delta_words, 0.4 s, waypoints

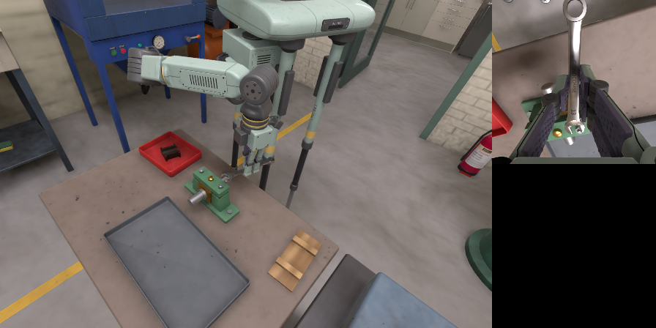R 51 499 521, 0 100 1, 52 0 -85, 13. Base. Camera 620, 6 69 73, 100 -8 0

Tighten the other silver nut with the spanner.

R down 15 near 4 tipaway 0 close 13 B500500500
